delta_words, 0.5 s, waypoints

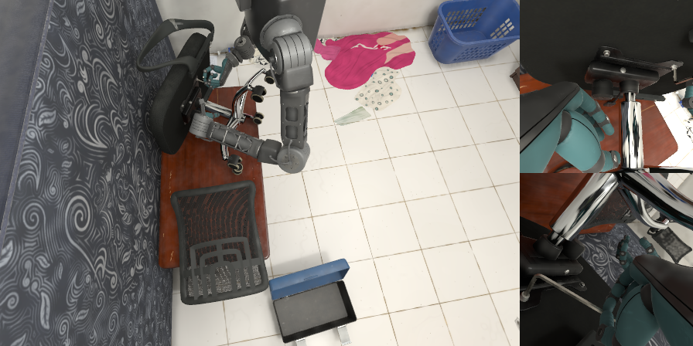R -236 1075 813, -99 0 -13, 12 45 -88, 0, tips 18 38 107, 19 51 108, 7 45 63, -10 43 56. L -190 1143 675, 53 62 58, 82 -55 -17, 22, tips 15 -29 124, 21 -66 126, 4 -66 125, -12 -66 122. Base. Camera 1839, 1 94 34, 100 -1 0

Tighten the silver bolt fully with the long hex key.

R right 5 up 5 away 16 tipnear 10 ccw 1 tipleft 4t503518488i503485490m500500501r500500500 L left 1t500500500i500500500m500500499r500501500 B500500500
